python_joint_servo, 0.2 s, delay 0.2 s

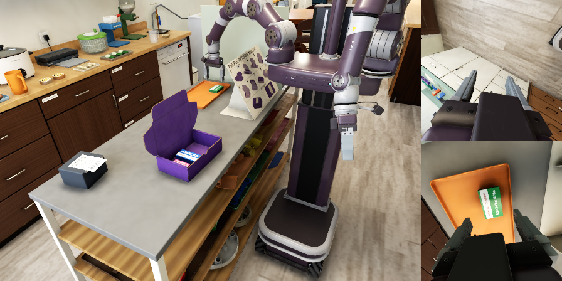R joints 114 54 25 59 0 42 64, -138 -642 86, 1 1 -100, -4 100 1, 94. L joints -12 15 46 104 -108 21 37, 444 180 156, 41 26 -87, -89 -11 -45, 66. Torso joints 842. Base. Camera 1254 210 673, -71 -46 -53, -52 85 -5
right.servo_j([1.986, 0.946, 0.442, 1.038, 0.007, 0.726, 1.111])
right.gripper.move(0.094)
left.servo_j([-0.216, 0.263, 0.809, 1.811, -1.884, 0.366, 0.654])
left.gripper.move(0.066)
torso.move(0.842)
base.move(0.000, 0.000, 0.000)

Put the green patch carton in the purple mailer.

right.servo_j([1.995, 0.974, 0.441, 1.020, 0.003, 0.707, 1.103])
right.gripper.move(0.076)
left.servo_j([-0.217, 0.263, 0.808, 1.812, -1.882, 0.367, 0.654])
